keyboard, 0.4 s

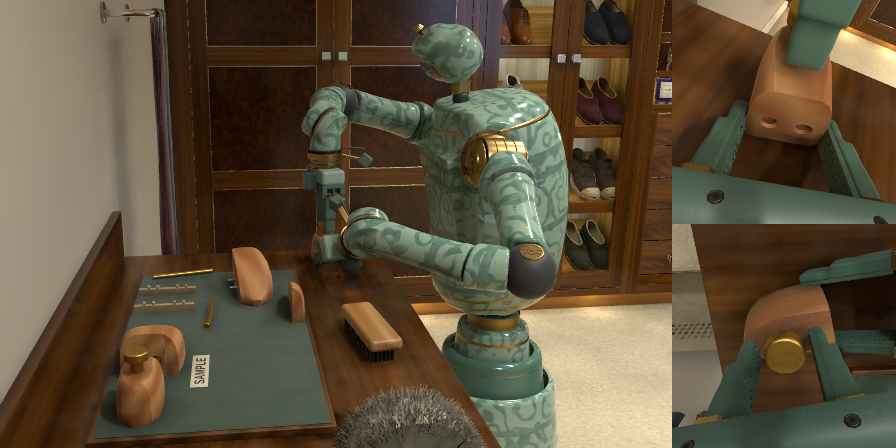R -19 419 1514, 1 100 -1, 33 -1 -95, 40. L -4 481 1477, -31 49 81, 93 -1 36, 55. Base. Camera 499, 0 27 96, 100 -1 0

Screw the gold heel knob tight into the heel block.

R> x16 L> x10
